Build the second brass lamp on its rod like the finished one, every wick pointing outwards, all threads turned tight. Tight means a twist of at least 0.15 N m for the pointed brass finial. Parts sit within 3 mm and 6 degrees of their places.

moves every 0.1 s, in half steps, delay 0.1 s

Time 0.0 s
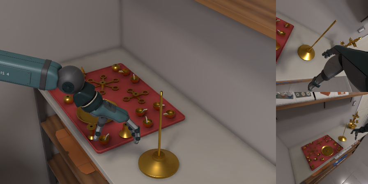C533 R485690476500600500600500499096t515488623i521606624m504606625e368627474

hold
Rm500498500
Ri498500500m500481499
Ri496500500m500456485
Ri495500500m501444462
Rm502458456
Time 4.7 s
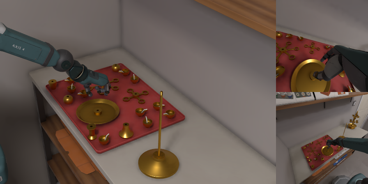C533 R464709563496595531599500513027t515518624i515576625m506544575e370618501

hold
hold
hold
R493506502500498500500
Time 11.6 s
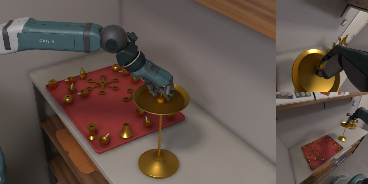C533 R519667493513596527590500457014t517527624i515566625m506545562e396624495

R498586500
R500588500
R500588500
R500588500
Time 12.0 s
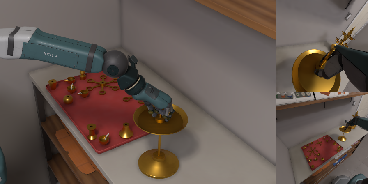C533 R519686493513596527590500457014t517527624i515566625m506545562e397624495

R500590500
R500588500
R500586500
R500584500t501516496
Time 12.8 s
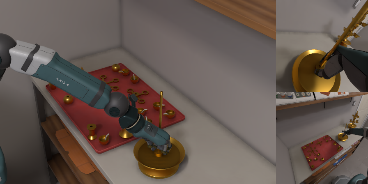C533 R519719493513596527590500457014t516526624i515566625m506545562e406629494

Rt501497500i500503500
Rt500495500i500505500
Rt499493500i500507500m500499505
Rt499496500m500498507
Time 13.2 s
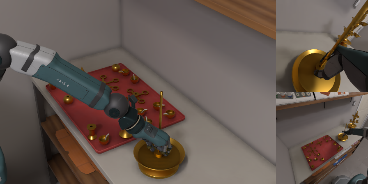C533 R518719493513596527590500457022t516521624i515571625m506545563e406629494

Ri500503500m500499509
hold
Rm500500505
hold
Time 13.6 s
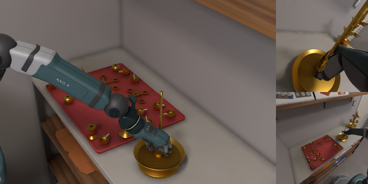C533 R518719493513596527590500457025t516519624i515574625m506543572e406629494

hold
R496480499
R491464496502502500500
R472470489505508497500
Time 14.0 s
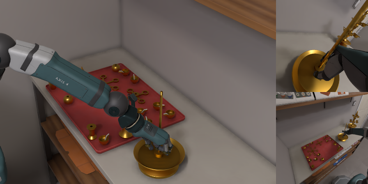C533 R518716493513596527590500457024t516519624i515574625m506543574e405628494

R452488486507512496500i500499500
R439494506510512492500t500505499i501494499
R434494533513510491500t499500500i500499500
R441494564514504493500t500507499i501493499m500500499
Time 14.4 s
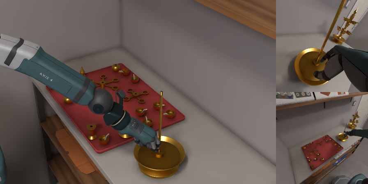C533 R508713493520593531586499450021t516521624i515571625m506543574e396624494

R452494587514496493500t500498501i500501501m500501501
R459494599512492493500t500505499i500495499m500500499
R460494603512490495500t499498501i499503501m500500501
R463494602511488497500t500499500
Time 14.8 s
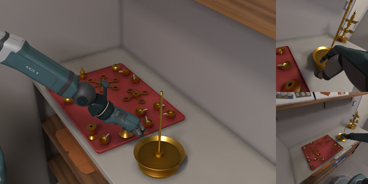C533 R497711512524588540588498452018t515523624i516569625m507543574e385620498

R466496595511488498500
R476508572509492498500t500499500i500501500
R487518546504494499500
R494516523
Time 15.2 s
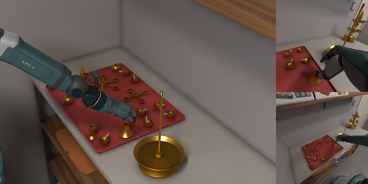C533 R491712528523585548591500458021t515522624i515572626m507543574e380619500

hold
hold
hold
R500516500
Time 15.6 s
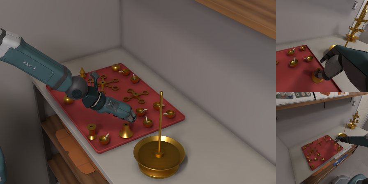C533 R491713530522585548591500459021t515521624i515572626m507543574e381619501

R500530500
R500534500
R500530500
R500522500
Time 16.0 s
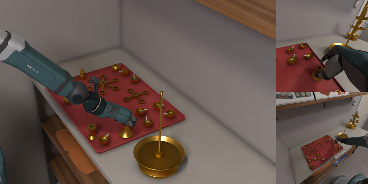C533 R491719530522585548591500459021t515521624i515572626m507543574e384620501

R500514500
hold
R500502500
Rt500506500i500493500
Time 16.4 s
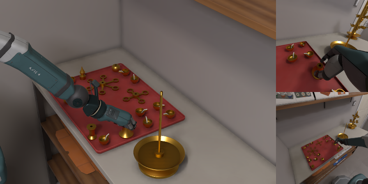C533 R491722530522585548591500459021t515521624i515572626m507543574e387621502

Rt500512500i501487500
Ri501487500
Rt500510500i500493499
Rt500502499i500495498
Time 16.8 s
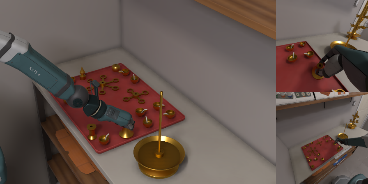C533 R491722530522585548591500459010t515528625i516564627m507543574e387621502

R500502500500500500500t501508497i502489496m500500498
Rt501513495i503483494m500500497
R500500500t502515495i503483494m500500497
Rt501516495m500500497
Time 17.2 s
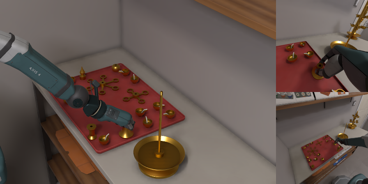C533 R491722530522585548591500459009t515529624i516562625m507543572e387621502

R500494500m500500497
R500486500m500500497
R500468498t502515496m500500497
R504448493500502500500
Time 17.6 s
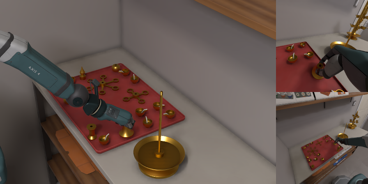C533 R491720530522585548591500459009t514529624i516562625m507543569e386621501

R513424482500504500500t503515496m500500497
R519410474500506500500
R525406467500508500500t504515496i502484495m500500497
R528408462500510500500
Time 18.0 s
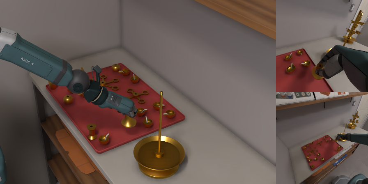C533 R494704526523585547590500456009t514529624i516562625m507544566e379619500

R528408460500510500500
R528408460500510500500m500501498
R528408460500508498500
R528408460500508498500
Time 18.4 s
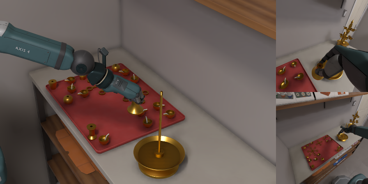C533 R500684518527585546586500450009t515529624i515562626m507544563e375618498

R529408458500508500500
R529410458500508500500
R531410456500508500500
R532414454500510500500
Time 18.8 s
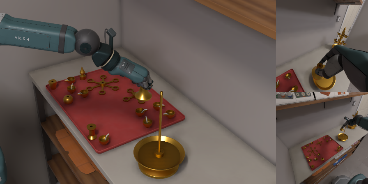C533 R506664509529585544583500444009t515529624i515562626m507545563e376618498

R535420451500510500500
R536428447500510498500
R535448451500508498500
R532470454500508500500
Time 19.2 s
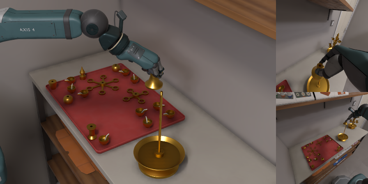C533 R514648499533585542579500438009t515529624i515562626m507545563e384620496

R522500468500506500500
R513520482
R502518492
hold
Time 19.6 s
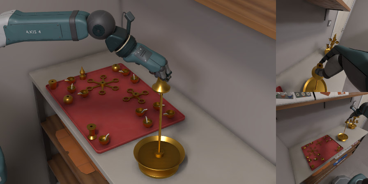C533 R518649493534585541577500436009t515529624i515562626m507545563e389621495

hold
R500498500
hold
R500502500496498499500
R500506500494496499500
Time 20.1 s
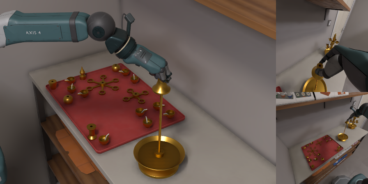C533 R518649493534585541577500436009t515529624i515562626m507545563e389621495

R500508500
R500510500
R500512500
R500518500
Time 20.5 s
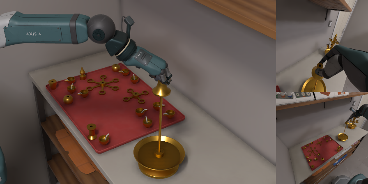C533 R518651493534586539578498437009t515529624i515562626m507545563e389621495

R500538502500500500500
R500560502
R500580500
R500594500
